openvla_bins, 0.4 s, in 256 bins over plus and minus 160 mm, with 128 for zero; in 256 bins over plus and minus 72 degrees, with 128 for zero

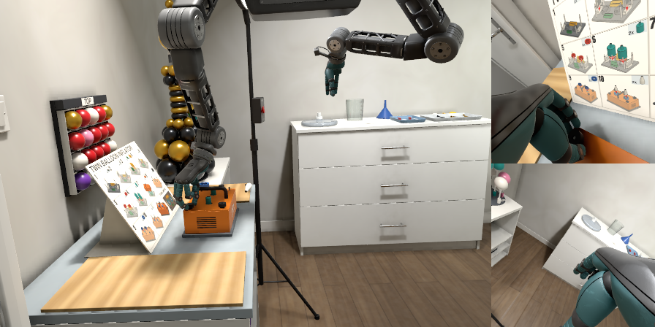R 345 -286 1566, 5 97 22, 7 -22 97, 96, tips 15 -12 123, 21 106 124, 4 106 125, -13 107 122. L -175 123 1195, 6 98 21, 64 -20 74, 24, tips 15 -25 124, 23 -66 125, 6 -64 125, -10 -40 66. Base. Camera 476, -6 -97 -22

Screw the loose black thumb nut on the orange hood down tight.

128 128 128 128 128 128 255 128 128 128 128 128 128 128 128 128 128 128 128 128 128 128 128 127 128 56 128 128 128 128 132 128 128 129 128 128 128 128 128 128 128
